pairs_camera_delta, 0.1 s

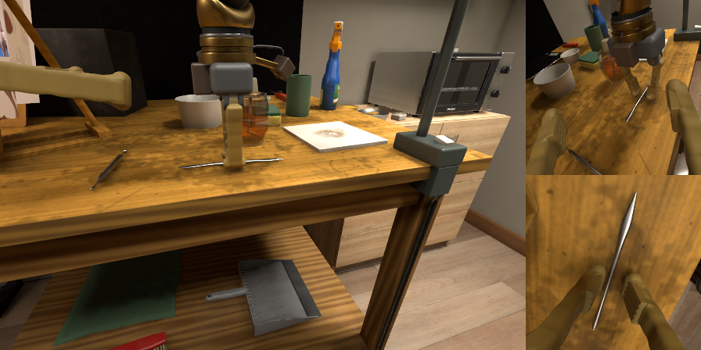R -44 -32 359, -1 90 45, 23 43 -87, 18. L -171 -89 243, 62 -13 77, 77 29 -57, 100. Camera 152, 0 -89 -45

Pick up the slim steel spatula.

R: position x=+0 y=+5 z=+3 | L: position x=+0 y=+0 z=+0
